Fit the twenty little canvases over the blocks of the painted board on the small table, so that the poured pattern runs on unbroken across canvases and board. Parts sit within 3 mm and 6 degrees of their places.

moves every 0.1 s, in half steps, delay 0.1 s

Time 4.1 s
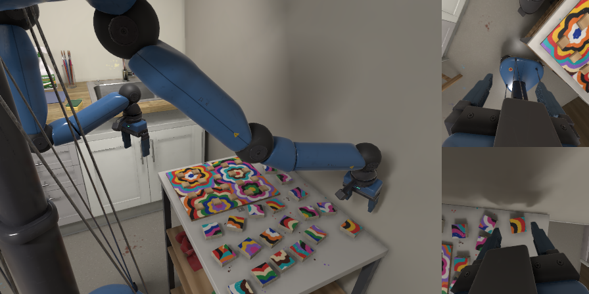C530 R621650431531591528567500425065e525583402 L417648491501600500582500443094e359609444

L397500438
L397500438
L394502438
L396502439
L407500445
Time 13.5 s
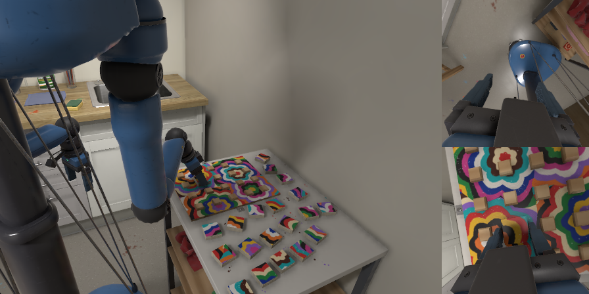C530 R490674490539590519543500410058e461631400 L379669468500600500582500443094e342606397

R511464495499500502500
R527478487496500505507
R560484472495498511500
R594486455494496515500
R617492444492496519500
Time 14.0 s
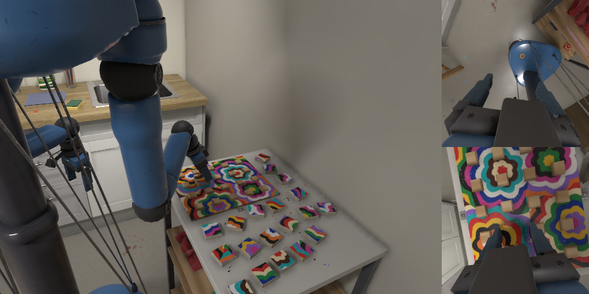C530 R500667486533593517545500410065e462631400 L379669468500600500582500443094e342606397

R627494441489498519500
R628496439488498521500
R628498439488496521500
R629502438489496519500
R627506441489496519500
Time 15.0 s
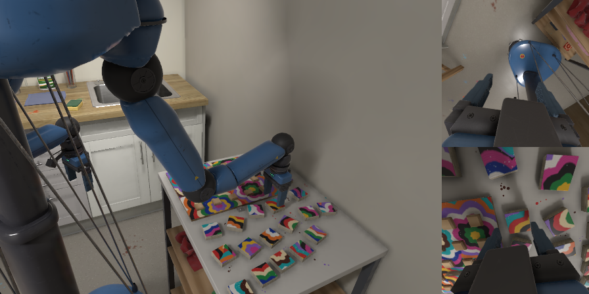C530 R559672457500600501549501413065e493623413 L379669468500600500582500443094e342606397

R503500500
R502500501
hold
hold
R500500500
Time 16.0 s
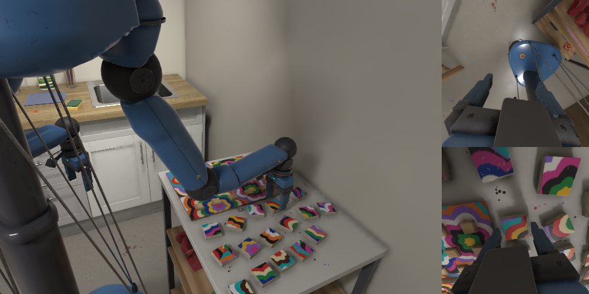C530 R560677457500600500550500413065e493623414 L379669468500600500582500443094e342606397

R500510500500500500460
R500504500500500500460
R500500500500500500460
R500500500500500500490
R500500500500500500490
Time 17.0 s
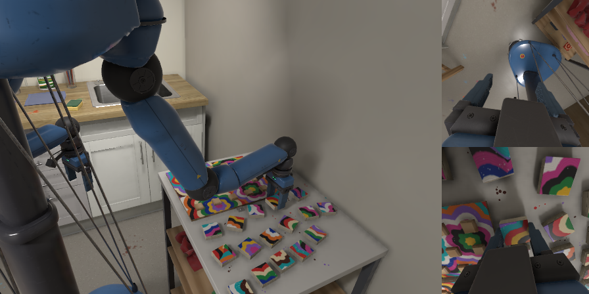C530 R559672457500600500552500414053e493623414 L379669468500600500582500443094e342606397

R455468514500452500500
R428478522500428500500
R412486525500412500500
R406490528499402502500
R402494530499398502500
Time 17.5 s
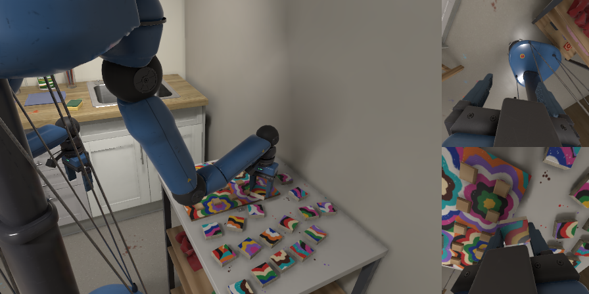C530 R537666464501600500597499477053e482627412 L379669468500600500582500443094e342606397

R402496530502400501500
R403498528502400501500
R403498528499398502500
R403500528499398502500
R403502528499398502500
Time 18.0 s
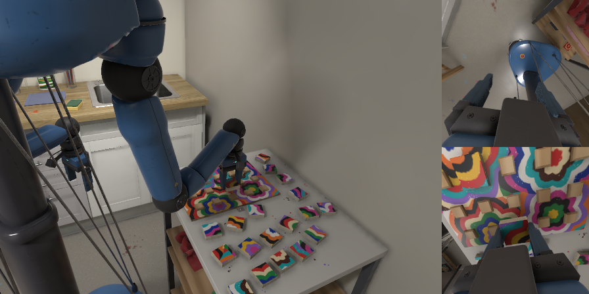C530 R513666471500600500580500560053e470630407 L379669468500600500582500443094e342606397

R404502530502400501500
R403504528502400501500
R403506528500398500500
R406510528499402502500
R414518527500412503500
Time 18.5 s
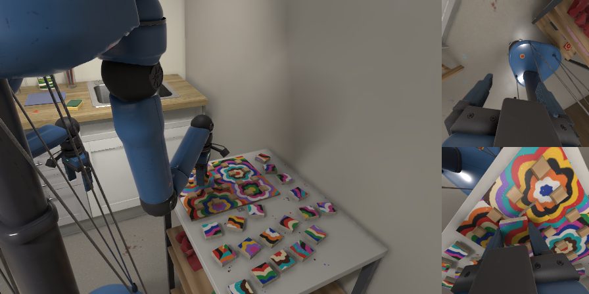C530 R486667479501600500495500600053e464630406 L379669468500600500582500443094e342606397

R429522523502426501500
R456516513502454501500
R481508506499478502500
R493502503500492500500
R498500503500496500500
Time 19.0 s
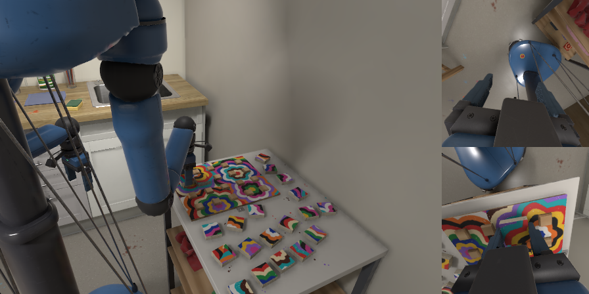C530 R475671482500600500457500590053e462631406 L379669468500600500582500443094e342606397

hold
hold
hold
R500514500503502500500
R502528501
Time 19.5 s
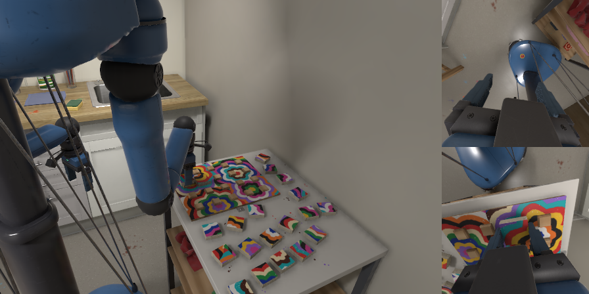C530 R475672483500600500457500590053e462631405 L379669468500600500582500443094e342606397

R501528498
R500522500500500500510
R499514502500500500505
R500504500
hold
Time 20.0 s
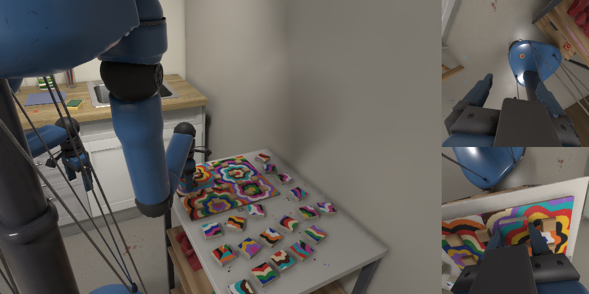C530 R475677483500600500457500590058e462631405 L379669468500600500582500443094e342606397

hold
hold
hold
hold
R500478500
R501458498
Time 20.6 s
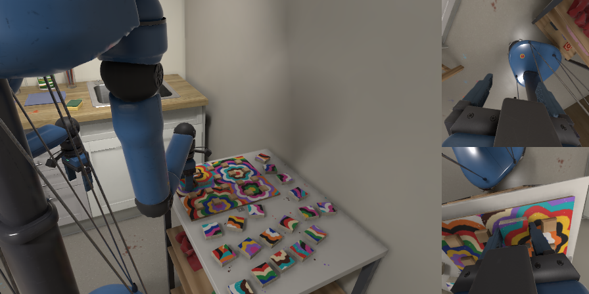C530 R475676483500600501457500590058e462631405 L379669468500600500582500443094e342606397

R506458492500508500500
R514470478500520500507
R534482446500546500500
R555488417500572500500
R567490398500590500500
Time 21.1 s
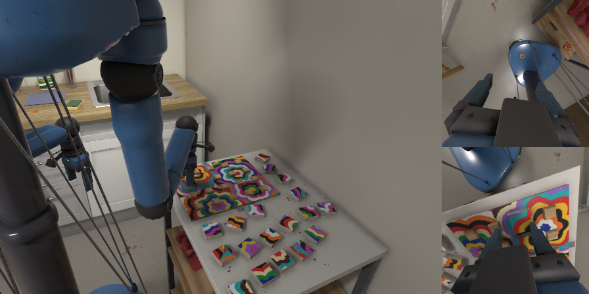C530 R482668472500600501490499599065e461631397 L379669468500600500582500443094e342606397

R574492388497598500500
R576494385497600500500
R575496386498600499500
R574500388498600499500
R575504386498602499500
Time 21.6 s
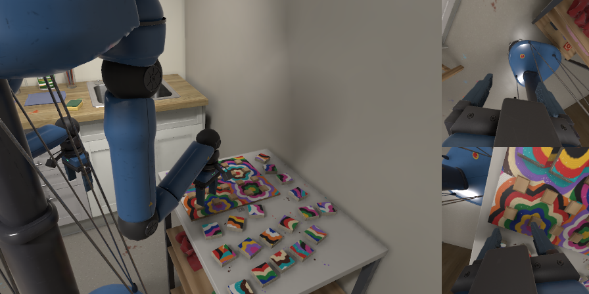C530 R501666444500600500568500573065e452631383 L379669468500600500582500443094e342606397

R576510385498600499500
R576516385498600499500
R576514385498600499500
R576508385498600499500
R576506385497602500500
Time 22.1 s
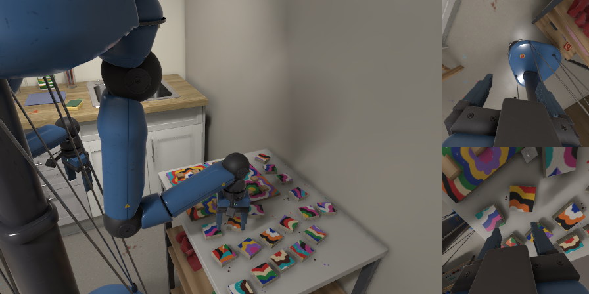C530 R521669412500600501599501486065e448631389 L379669468500600500582500443094e342606397

R575508386497598500500
R569512397496588499500
R557514415497574498500
R537510445498548499500
R520504472498522499500
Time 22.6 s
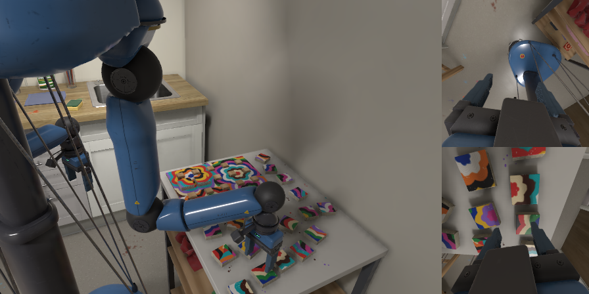C530 R538672386500600501558501419065e461632392 L379669468500600500582500443094e342606397

R507502490498508499500
R502500497498504499500
hold
hold
hold
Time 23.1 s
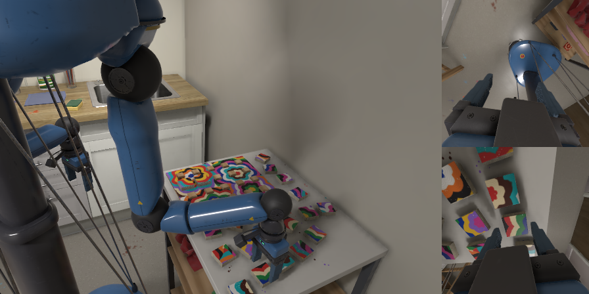C530 R540672383500600500552500415065e462632392 L379669468500600500582500443094e342606397

R500518500
R500532500
R500530500
R500522500500500500460
R500512500500500500460
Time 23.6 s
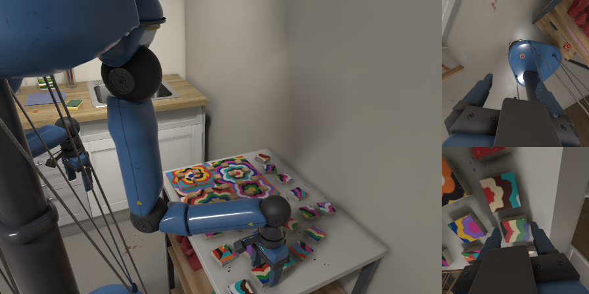C530 R540679383500600500552500415065e461632392 L379669468500600500582500443094e342606397

R500502500500500500460
R500500500500500500460
R500500500500500500490
R499500502500500500490
R500496500500500500490
R500478500
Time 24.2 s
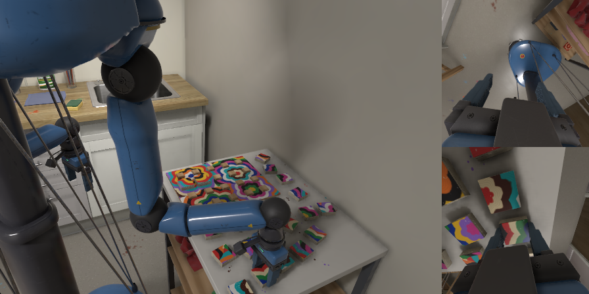C530 R540679384500600500552500415053e461632392 L379669468500600500582500443094e342606397

R500462503500498500500
R499462512500494500500
R496470526500488500500
R487478562500470500500
R480484596502454501500
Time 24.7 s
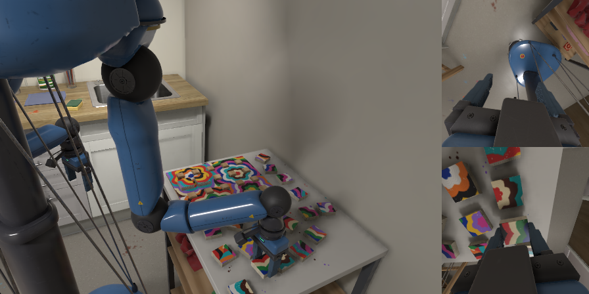C530 R539670391501600499563499422053e461632392 L379669468500600500582500443094e342606397

R467490617502442501500
R456492626502436501500
R444496625502436501500
R433496620502436501500
R419492612502434501500
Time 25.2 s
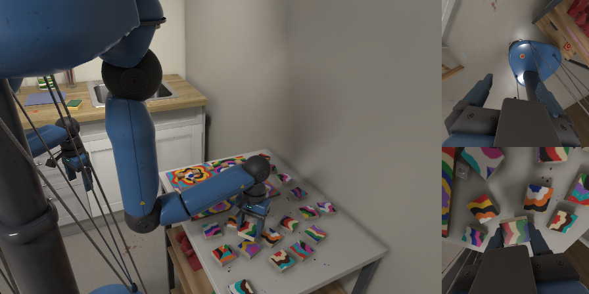C530 R527668421500600499593500464053e457632390 L379669468500600500582500443094e342606397

R411486603502434501500
R400494593502436501500
R394504581502438501500
R398516562502442501500
R411526544502452501500
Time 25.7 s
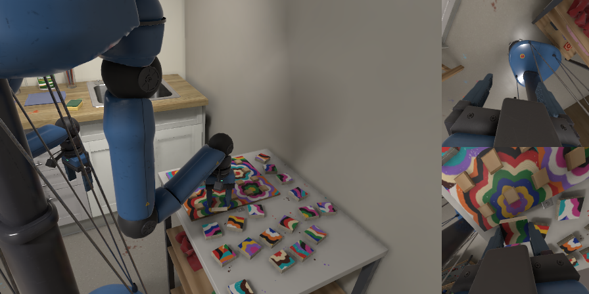C530 R501667446501600499597499524053e455631385 L379669468500600500582500443094e342606397

R440522525500470503500
R470510511500486503500
R489504502502494501500
R496502502
hold
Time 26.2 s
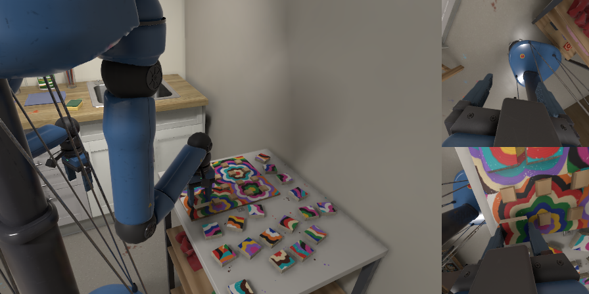C530 R490671451500600500590500543053e455631382 L379669468500600500582500443094e342606397

R500500500
hold
hold
R500514500
R500526500
R500528500
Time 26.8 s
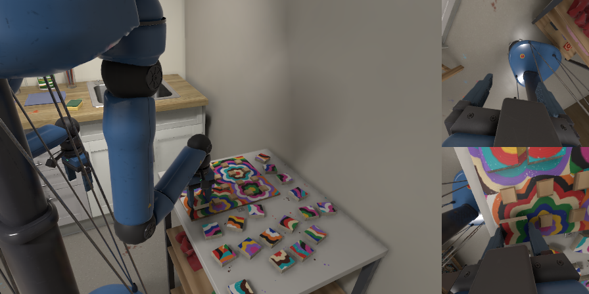C530 R490674451500600500590500543053e454631381 L379669468500600500582500443094e342606397

R500522500500500500510
R498512499500500500505
hold
hold
hold
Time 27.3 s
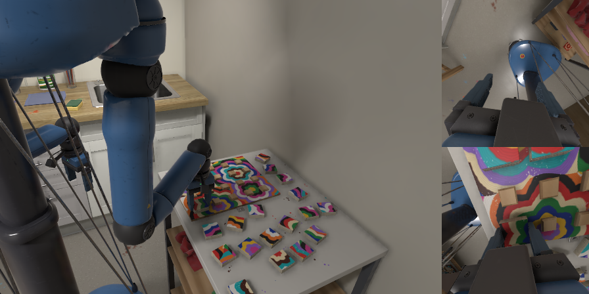C530 R490677451500600500590500543062e454631381 L379669468500600500582500443094e342606397

R500500500
hold
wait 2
R500478500
R501460498
R509460491500506500500
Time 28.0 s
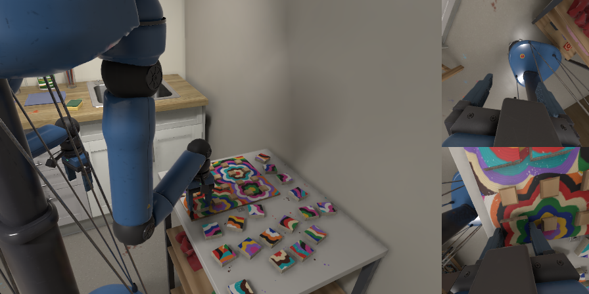C530 R490673451500600500590500543058e454631381 L379669468500600500582500443094e342606397

R520468480500518500507
R546476454500538500500
R571484426500560500500
R587496407500574500500
R594506398500580500500
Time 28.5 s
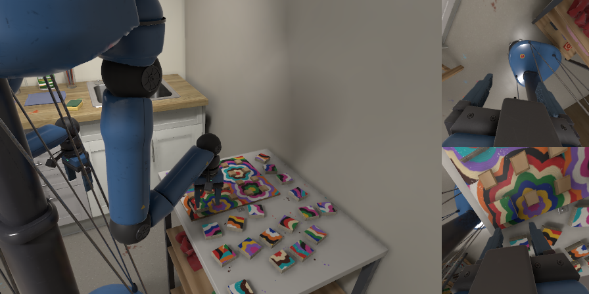C530 R505667436500600501600500501065e450630382 L379669468500600500582500443094e342606397

R598510396498582499500
R595514399497582500500
R587520407497574500500
R572522424498560499500
R546516450497540498500
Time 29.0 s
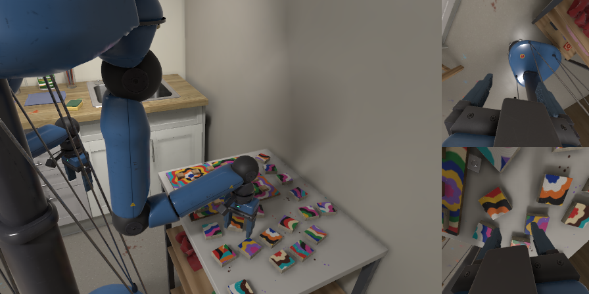C530 R527671412499600501580501440065e454631390 L379669468500600500582500443094e342606397

R523508475497520498500
R509502491498508499500
R502500497
hold
hold
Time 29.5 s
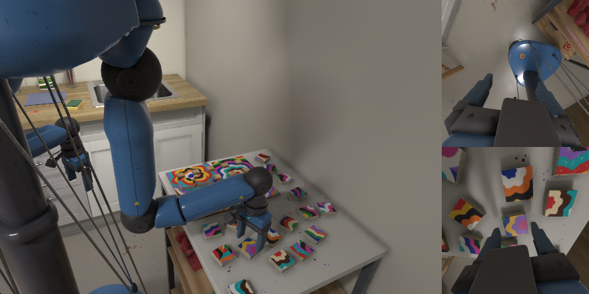C530 R531672407500600500570500429065e455631391 L379669468500600500582500443094e342606397

R500518500
R500532500
R497530500
R497522500500500500460
R500512500501500498460
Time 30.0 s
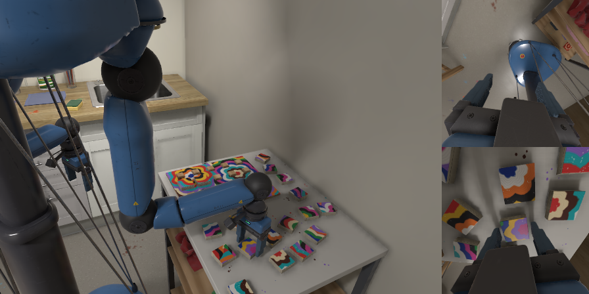C530 R531678407500600500571500429065e454631391 L379669468500600500582500443094e342606397

R500504500501500498460
R500500500500500500500
R500498500500500500490
R502498501500500500490
R502496501500500500490
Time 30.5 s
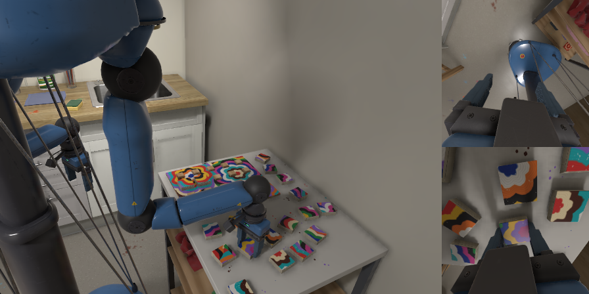C530 R531679407500600500571500429053e454631391 L379669468500600500582500443094e342606397

R500480500
R499462502
R496460509500502500500
R488468523500504500500
R472476556500510500500
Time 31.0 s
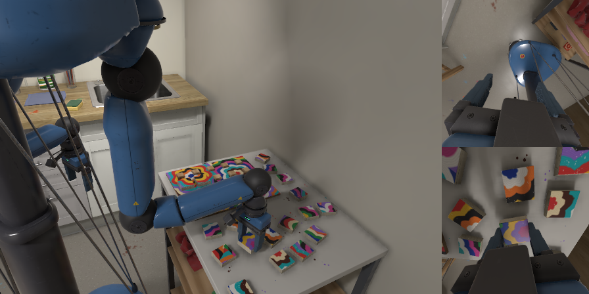C530 R531672408501600500570500428053e455631391 L379669468500600500582500443094e342606397

R456482589500516500500
R446484609502520501500
R442484618502522501500
R441488623502522501500
R440496620502522501500
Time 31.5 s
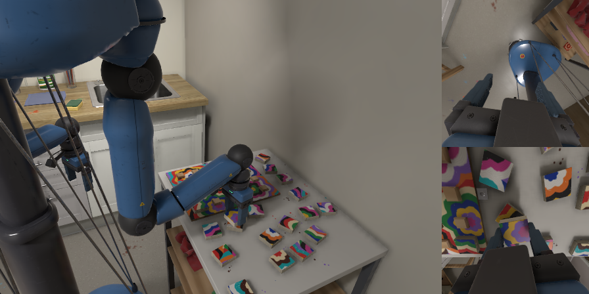C530 R518667435501600499557499418053e457632390 L379669468500600500582500443094e342606397

R447514607502520501500
R456526589502518501500
R472522559503512502500
R487510528
R495504511
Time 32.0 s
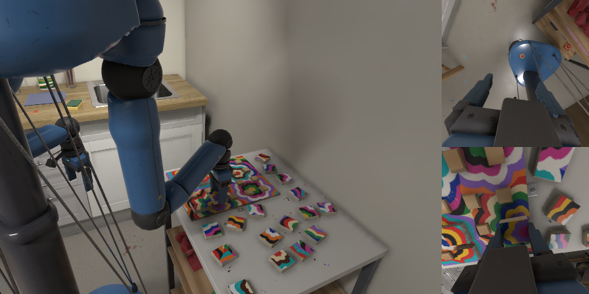C530 R506671458500600500544500410053e462632395 L379669468500600500582500443094e342606397

R498502503500500500500
hold
hold
R500516500
R498530499
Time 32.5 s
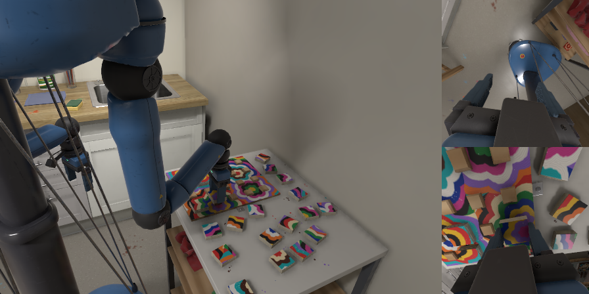C530 R506671459500600500544500410053e462632395 L379669468500600500582500443094e342606397

R498528499
R500520500501500498510
R500512500501500498505
hold
hold
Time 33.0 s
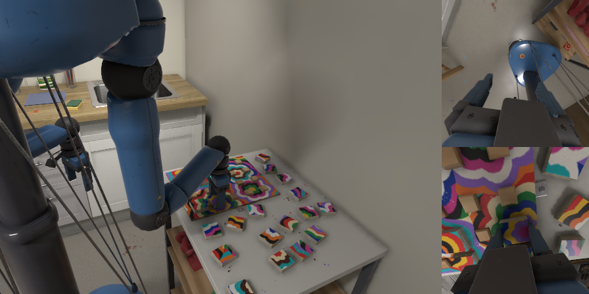C530 R505677459501600500544500410063e461632393 L379669468500600500582500443094e342606397

hold
hold
hold
hold
hold
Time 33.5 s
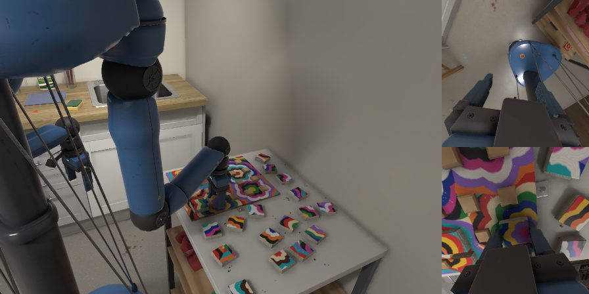C530 R505677459501600500544500410058e461632393 L379669468500600500582500443094e342606397

R500478500
R501458498
R507458493
R516468482500500500507
R534478456499498502500
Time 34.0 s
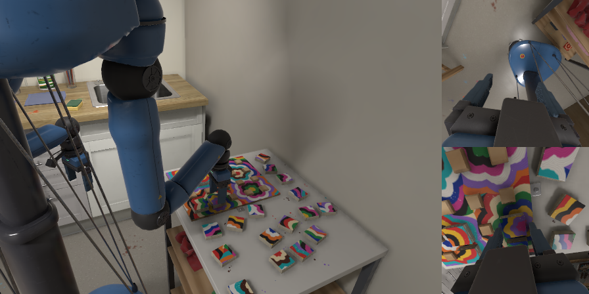C530 R508669455501600501544500410058e461632394 L379669468500600500582500443094e342606397

R554486428499494502500
R568494413500494500500
R574500405498494499500
R576506402498492499500
R576508402498492499500
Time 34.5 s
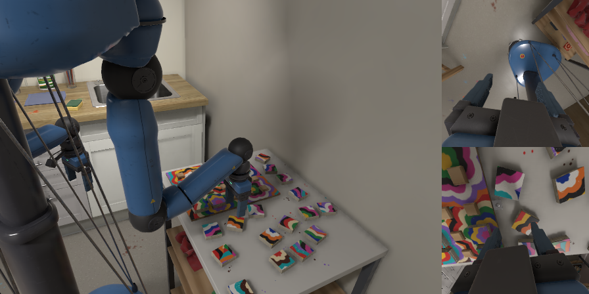C530 R525668433500600501549501413065e460632392 L379669468500600500582500443094e342606397

R576506402498494499500
R576504402498494499500
R576506402498494499500
R575508404498494499500
R568514413498494499500
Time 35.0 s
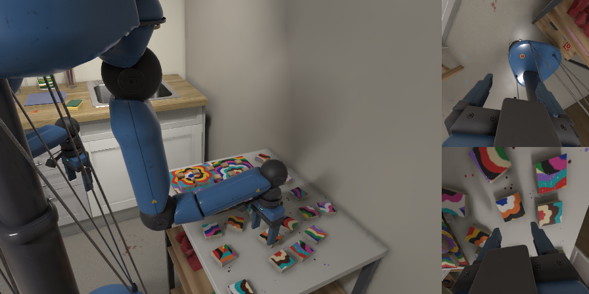C530 R546670407500600501554501416065e470631394 L379669468500600500582500443094e342606397

R557518428498494499500
R537514453
R518506478
R507500493
hold
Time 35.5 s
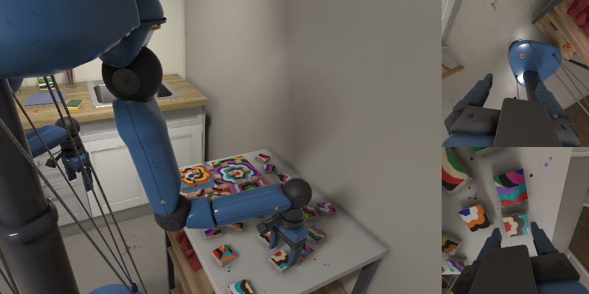C530 R555672396500600501556501417065e477630393 L379669468500600500582500443094e342606397

R501500498
hold
hold
hold
R499518502
R499534502
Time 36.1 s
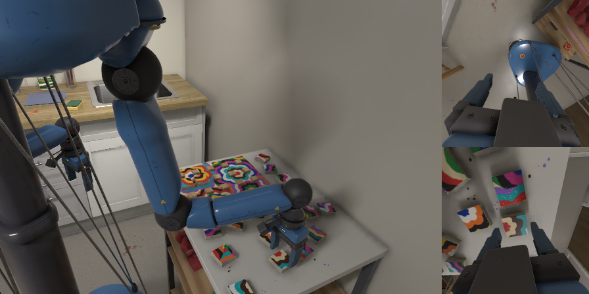C530 R555675396500600500556500417065e476630393 L379669468500600500582500443094e342606397

R500532500
R500522500498500499460
R500510500498500499460
R498502499500500500460
hold
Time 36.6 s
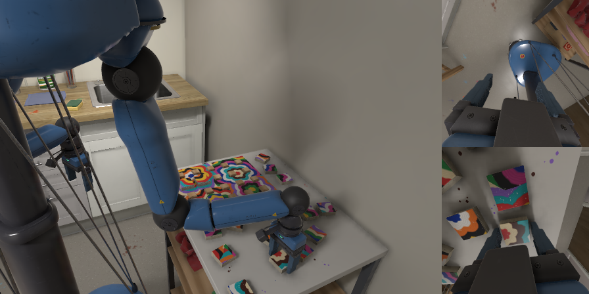C530 R555679395500600500556500417065e475630393 L379669468500600500582500443094e342606397

R500500500
R500500500500500500460
R500496500500500500490
R500480500500500500490
R500462503500500500490
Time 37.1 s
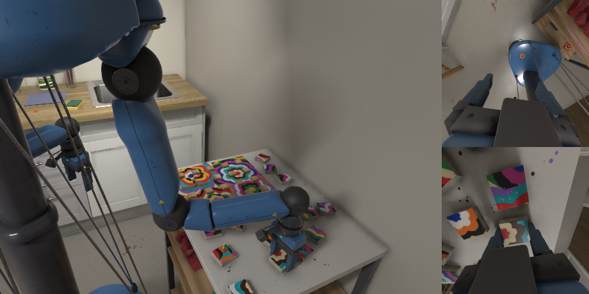C530 R555678395500600500556500417053e475630393 L379669468500600500582500443094e342606397

R497462510500504500500
R491470526500512500500
R482478559500526500500
R473484592500540500500
R468490613502550501500
